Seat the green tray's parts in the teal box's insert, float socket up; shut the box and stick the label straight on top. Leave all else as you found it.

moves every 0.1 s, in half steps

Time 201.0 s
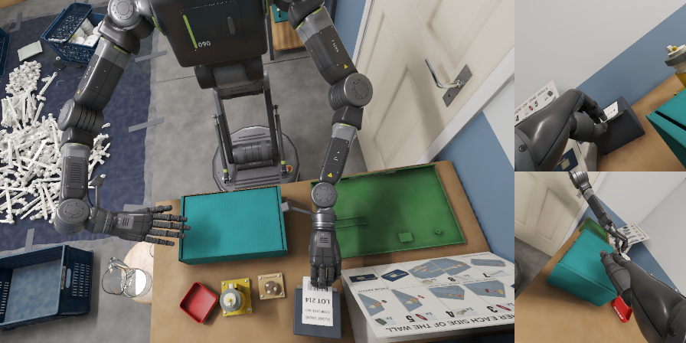C565 R402700296522597500597478498029t555604574i527643597m505653602r482645598l460621588e349662367 L511711261494574433506567574000t515460624i521446626m504445625r487447622l472449609e542674384

L503470499
L502452496
L500444496t501493498r500503498
L499434493t501493498r500501500
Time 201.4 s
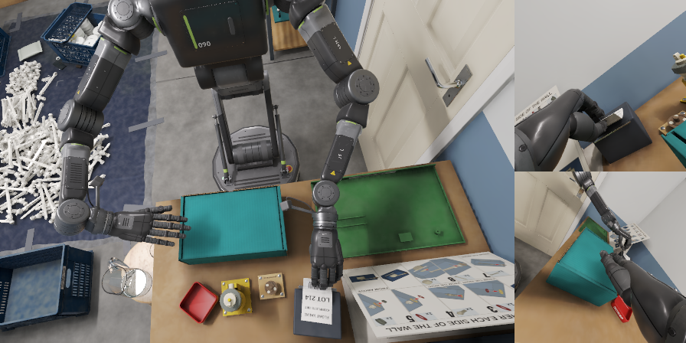C565 R403700296522597500597478498029t555604574i527643597m505653602r482645598l460621588e349662367 L511703260494574433506567574000t515458623i521447625m504446624r488450621l472449609e545668382

L499426493
L500416500e527434488
L499414513e535432496
L480422528500498500500e530446501
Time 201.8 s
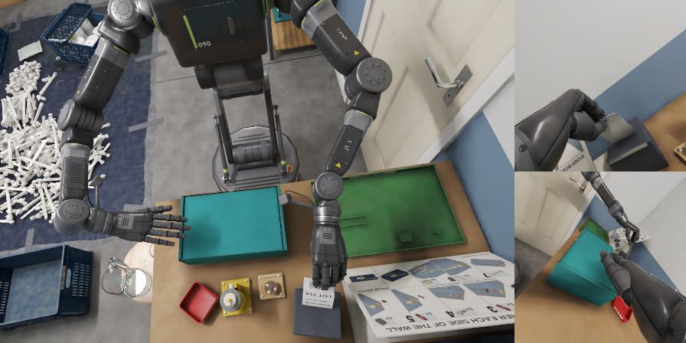C565 R402700296522597500597478498029t555604574i527643597m505653602r482645598l460621588e349662367 L511688260494574433505567574000t515458623i521447625m504445624r488451621l472449609e551656380

Rl500499500 L457440542500496500500e519468502
L430458552500494500500e503486497
L415472556500492500500e489500491
Rl499504495 L407484554501492498500e476508485
